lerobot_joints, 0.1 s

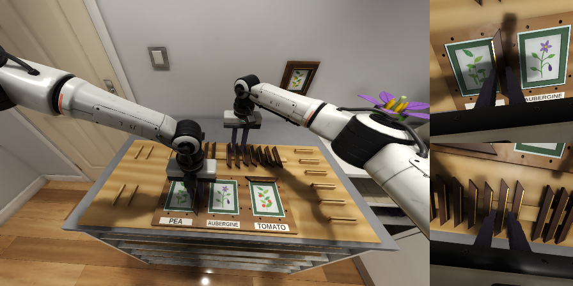R joints 85 8 -83 53 -98 92 45, 588 -74 72, 0 0 -100, 1 100 0, 25. L joints 110 20 -123 111 -79 60 82, 385 75 40, 0 0 -100, -1 -100 0, 19. Torso joints 387. Base. Head 3 43. Camera 152 4 502, 73 3 -68, 4 -100 0
{"right_j1.pos": 84.7, "right_j2.pos": 8.5, "right_j3.pos": -83.2, "right_j4.pos": 52.8, "right_j5.pos": -97.9, "right_j6.pos": 91.7, "right_j7.pos": 44.7, "right_grip.pos": 19, "left_j1.pos": 110.5, "left_j2.pos": 19.9, "left_j3.pos": -122.9, "left_j4.pos": 111.1, "left_j5.pos": -79.5, "left_j6.pos": 60.3, "left_j7.pos": 82.2, "left_grip.pos": 15, "t1.pos": 387.4, "forward.pos": 0.0, "left.pos": 0.0, "turn_left.pos": 0.0, "pan.pos": 2.5, "tilt.pos": 43.0}

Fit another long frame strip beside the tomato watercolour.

{"right_j1.pos": 84.0, "right_j2.pos": 8.4, "right_j3.pos": -83.5, "right_j4.pos": 52.6, "right_j5.pos": -98.2, "right_j6.pos": 91.0, "right_j7.pos": 44.5, "right_grip.pos": 19, "left_j1.pos": 110.3, "left_j2.pos": 19.8, "left_j3.pos": -123.0, "left_j4.pos": 111.0, "left_j5.pos": -79.6, "left_j6.pos": 60.2, "left_j7.pos": 82.3, "left_grip.pos": 7, "t1.pos": 387.2, "forward.pos": -0.1, "left.pos": 0.0, "turn_left.pos": 0.0, "pan.pos": 2.5, "tilt.pos": 43.0}
